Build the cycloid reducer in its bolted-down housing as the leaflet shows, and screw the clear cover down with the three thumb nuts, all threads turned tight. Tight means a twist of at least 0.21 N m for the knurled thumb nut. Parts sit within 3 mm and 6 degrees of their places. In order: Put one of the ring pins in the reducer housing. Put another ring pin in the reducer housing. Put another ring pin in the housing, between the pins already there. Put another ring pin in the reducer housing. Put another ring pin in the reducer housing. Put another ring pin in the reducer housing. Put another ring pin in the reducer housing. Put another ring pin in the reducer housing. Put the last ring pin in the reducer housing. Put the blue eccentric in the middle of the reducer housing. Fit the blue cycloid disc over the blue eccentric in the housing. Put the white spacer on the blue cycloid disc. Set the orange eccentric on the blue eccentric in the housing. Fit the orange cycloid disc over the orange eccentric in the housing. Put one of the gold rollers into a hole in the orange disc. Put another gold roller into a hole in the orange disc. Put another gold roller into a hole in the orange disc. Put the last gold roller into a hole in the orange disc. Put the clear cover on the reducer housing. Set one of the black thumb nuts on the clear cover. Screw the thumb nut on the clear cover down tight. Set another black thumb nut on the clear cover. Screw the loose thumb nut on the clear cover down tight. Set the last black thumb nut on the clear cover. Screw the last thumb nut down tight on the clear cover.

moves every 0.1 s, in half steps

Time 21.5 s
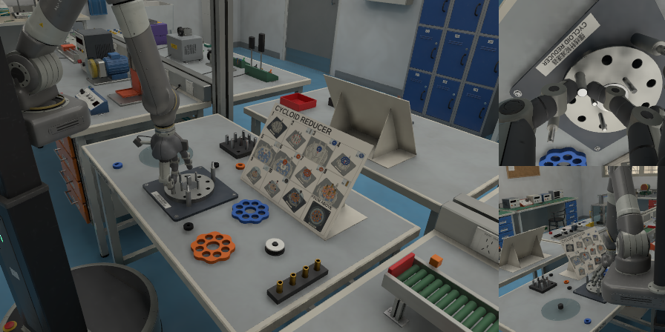C529 R441665515502600506515493599008t500483675i530600675m500515677r470600675e406503512

Rt500503499m500496499
Rt500499500m500501500
Rt500498500m500502500
Rt500496500m500503500
hold
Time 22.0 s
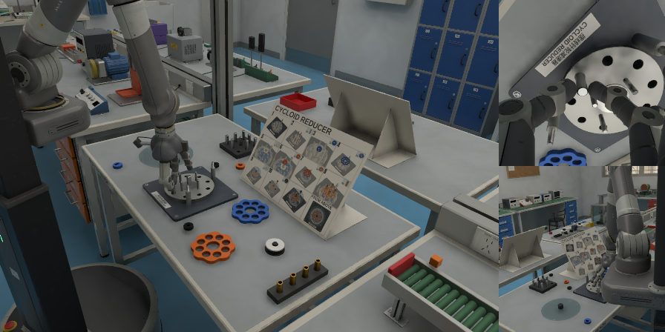C529 R441666515502600506515493599014t500481676i530600675m500518678r470600675e407503511

hold
Rt500498500i500508495r500508495
Rt500498500i500514491m500501500r500514491
Ri500515490r500515490
Ri500515489m500501500r500515489
